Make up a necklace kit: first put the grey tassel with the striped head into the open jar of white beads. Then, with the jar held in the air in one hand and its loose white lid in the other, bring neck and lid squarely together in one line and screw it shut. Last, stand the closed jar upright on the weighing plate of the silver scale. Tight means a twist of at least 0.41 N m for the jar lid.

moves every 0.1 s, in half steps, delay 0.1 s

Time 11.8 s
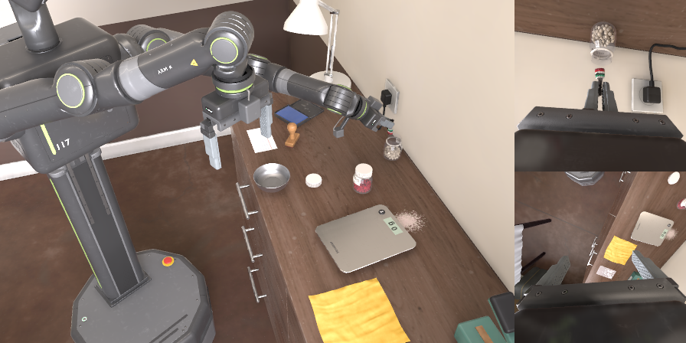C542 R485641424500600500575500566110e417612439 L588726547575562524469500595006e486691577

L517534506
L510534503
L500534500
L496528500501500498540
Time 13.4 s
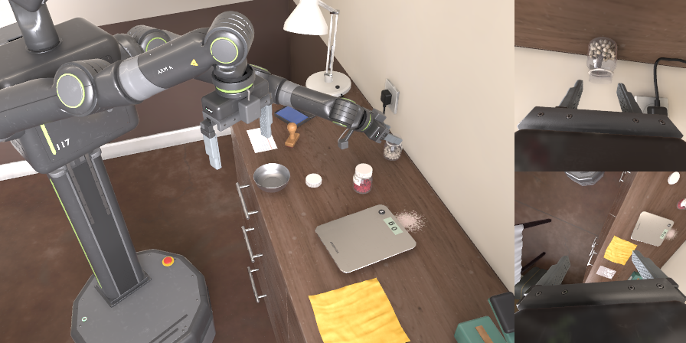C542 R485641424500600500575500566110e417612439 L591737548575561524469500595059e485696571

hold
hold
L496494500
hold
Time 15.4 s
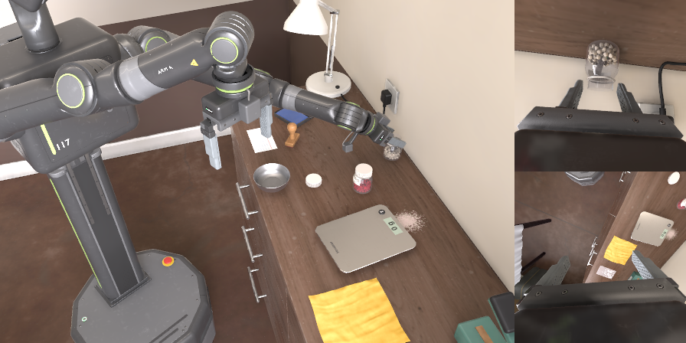C542 R485641424500600500575500566110e417612439 L594741549575561524469500595059e487697567

hold
hold
L497496501
hold
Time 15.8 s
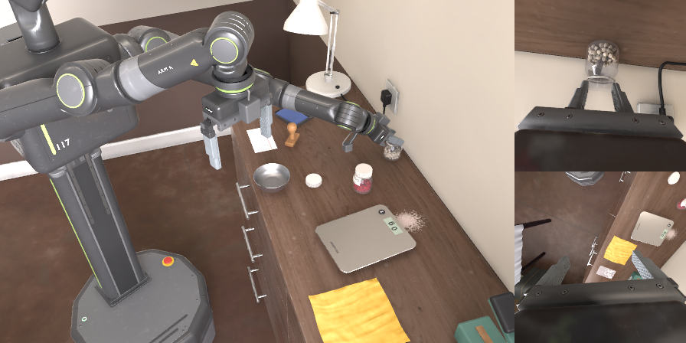C542 R485641424500600500575500566110e417612439 L594741549575561524469500595040e487697567

hold
L497496501498500499494
hold
hold
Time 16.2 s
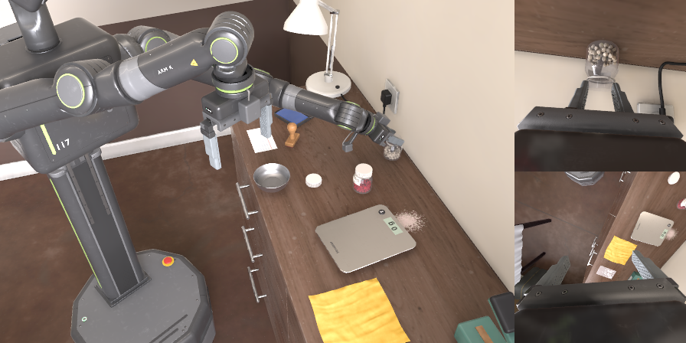C542 R485641424500600500575500566110e417612439 L594741549575562524469500595040e487697567

hold
hold
hold
hold
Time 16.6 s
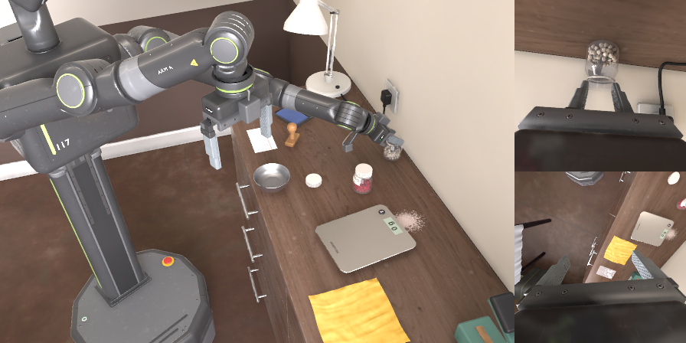C542 R485641424500600500575500567110e417612439 L594741549575562524469500595040e487697567

hold
hold
hold
hold
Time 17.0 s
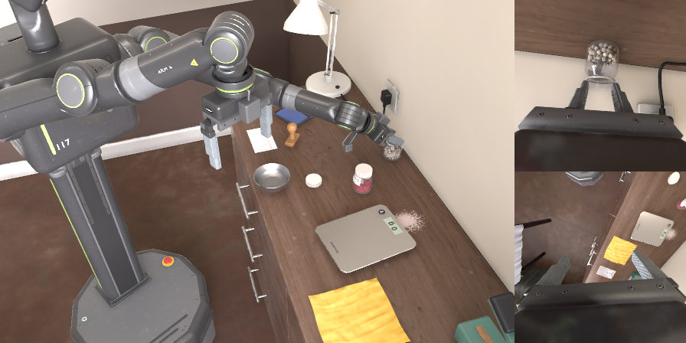C542 R485641424500600500575500567110e417612439 L594741549575562524469500595040e487697567

hold
hold
hold
hold
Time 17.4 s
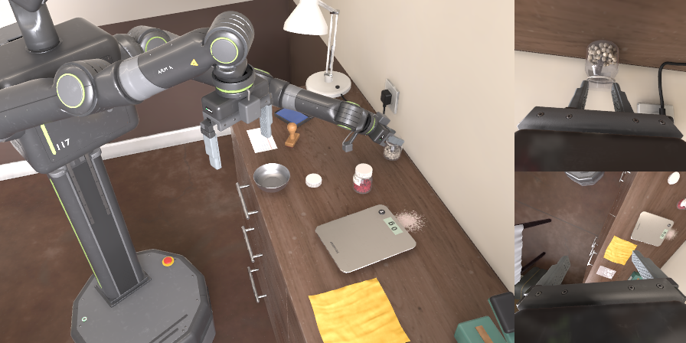C542 R485641424500600500575500567110e417612439 L594741549575562524469500595040e487697567

hold
hold
hold
hold
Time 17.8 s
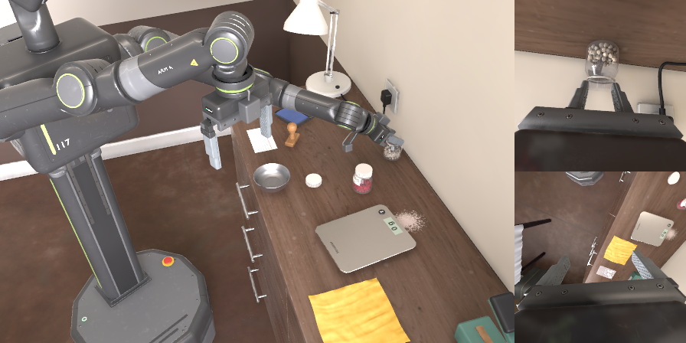C542 R485641424500600500575500566110e417612439 L594741549575562524469500595040e487697567

hold
hold
hold
hold
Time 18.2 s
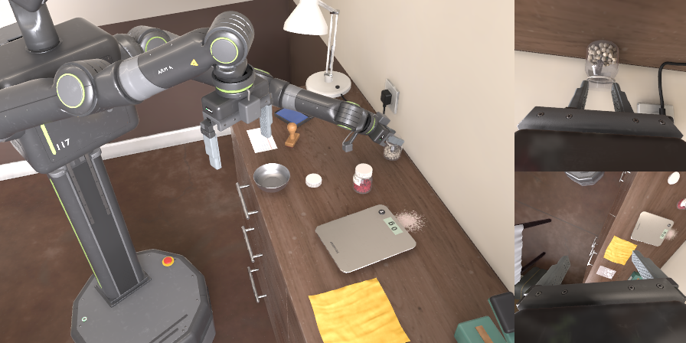C542 R485641424500600500575500566110e417612439 L594741549575562524469500595040e487697567

hold
hold
hold
hold
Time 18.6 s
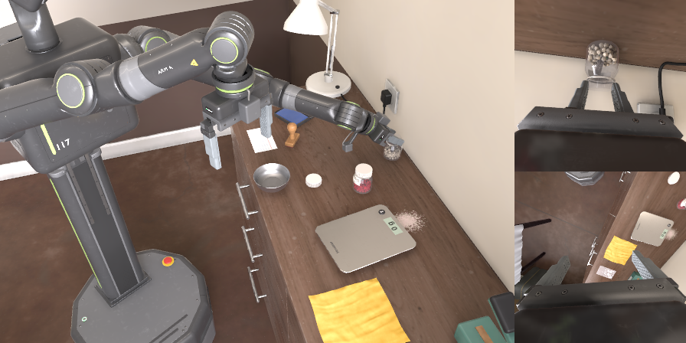C542 R485641424500600500575500566110e417612439 L594741549575562524469500595040e487697567

hold
hold
hold
hold
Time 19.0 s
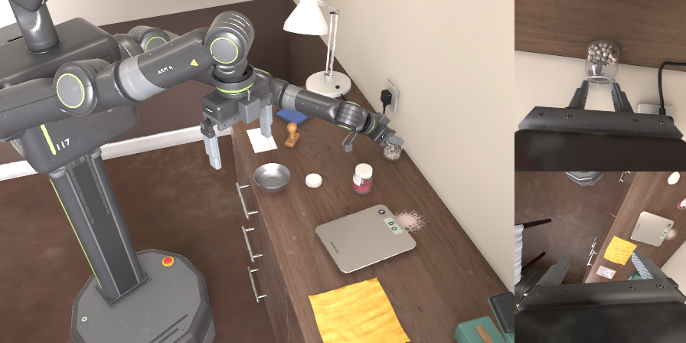C542 R485641424500600500575500566110e417612439 L594741549575562524469500595040e487697567

hold
hold
hold
hold
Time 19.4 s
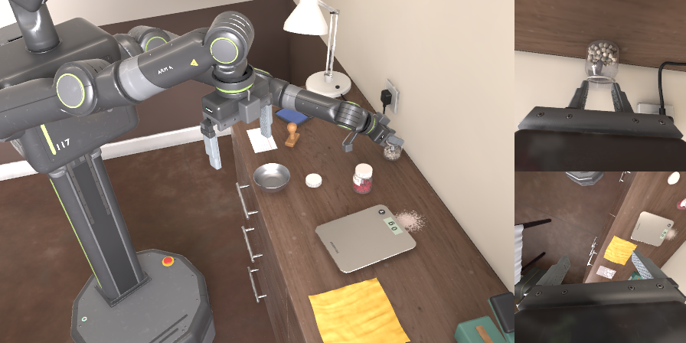C542 R485641424500600500575500566110e417612439 L594741549575562524469500595040e487697567

hold
hold
hold
hold
